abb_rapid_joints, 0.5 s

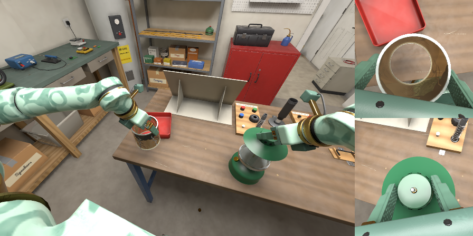R joints 92 52 -91 123 -137 72 24, 485 -145 1104, 49 31 -81, 54 -84 0, 55. L joints 69 72 -72 132 -142 90 21, 409 281 1052, 36 -8 -93, -23 -97 0, 103. Torso joints 412. Base. Head 21 45. Camera 119 30 1452, 66 26 -70, 37 -93 0
T_ROB_R: MoveAbsJ [91.9,52.4,-91.3,122.6,-136.7,71.9,24.4], vmax, fine, tool0;
T_ROB_R: g_MoveTo 55.0;
T_ROB_L: MoveAbsJ [68.7,72.0,-72.2,132.1,-142.4,89.9,20.7], vmax, fine, tool0;
T_ROB_L: g_MoveTo 103.4;
Set_torso [412.2];
Set_base [0.0,0.0,0.0];
Set_head [21.4,44.5];

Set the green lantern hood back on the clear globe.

T_ROB_R: MoveAbsJ [91.8,52.3,-91.3,122.4,-136.7,71.9,24.3], vmax, fine, tool0;
T_ROB_R: g_MoveTo 80.0;
T_ROB_L: MoveAbsJ [68.7,72.1,-72.2,132.2,-142.4,89.9,20.7], vmax, fine, tool0;
T_ROB_L: g_MoveTo 93.5;
Set_base [0.0,0.1,0.0];
